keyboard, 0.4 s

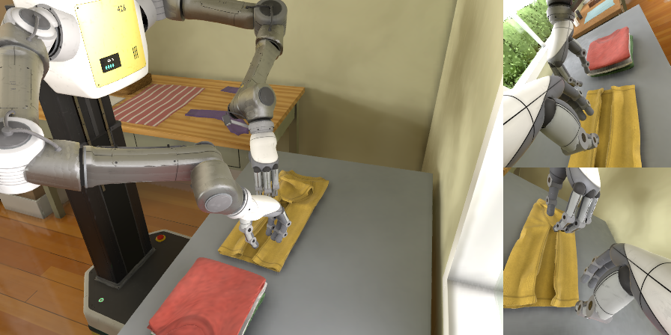R -7 601 666, 3 100 2, 80 -4 60, 31, tips 15 27 134, 25 75 135, 6 75 136, -11 75 131. L -7 580 828, 0 100 1, -13 -1 99, 32, tips 15 -27 134, 25 -75 136, 6 -75 135, -11 -75 132. Base. Camera 700, -3 53 85, 100 5 0

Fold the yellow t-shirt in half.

R> d3 f12 i1 q11 l1 L> a35 f17 s40 e12
